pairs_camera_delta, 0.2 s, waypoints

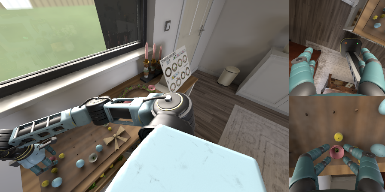R -444 304 465, 0 70 71, 66 54 -53, 32, tips 19 -25 130, 19 24 130, -19 24 130, -19 -23 130. L -389 386 37, 0 70 71, 39 -65 65, 112, tips 19 66 131, 19 -66 131, -19 -66 131, -19 66 131. Base. Head -67 45. Camera 582, 0 -70 -71

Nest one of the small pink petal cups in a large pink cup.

R: position x=+0 y=+4 z=+4 rotation rx=+0.0 ry=-0.1 rz=+0.1 grip=+5 thumb thumb_x=+0 thumb_y=-2 thumb_z=+1 index index_x=+0 index_y=+3 index_z=+1 middle middle_x=+0 middle_y=+4 middle_z=+1 ring ring_x=+0 ring_y=-4 ring_z=+1 | L: position x=+0 y=+0 z=+0 rotation rx=+0.0 ry=-0.1 rz=+0.0 | base forward=+0 left=+0 turn_left=+0.0
